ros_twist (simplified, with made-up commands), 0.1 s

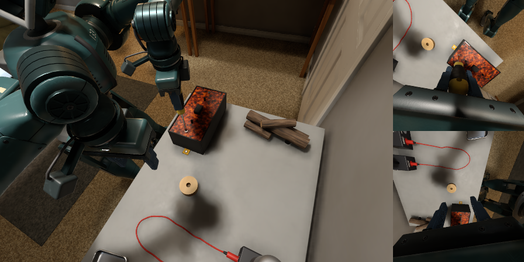R 403 -288 300, -1 6 -100, -100 -10 1, 55. L 413 -77 248, 0 0 -100, -24 97 0, 32. Base. Camera 587 -409 628, -22 52 -82, 97 23 -11

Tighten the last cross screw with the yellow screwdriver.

right_twist: {linear: {x: 0.000, y: 0.000, z: 0.000}, angular: {x: 0.00, y: 0.00, z: 0.00}}
right_gripper: {position: 0.055}
left_twist: {linear: {x: -0.001, y: -0.006, z: 0.000}, angular: {x: 0.01, y: 0.04, z: -2.28}}
left_gripper: {position: 0.000}
cmd_vel: {linear: {x: 0.000, y: 0.000}, angular: {z: 0.00}}
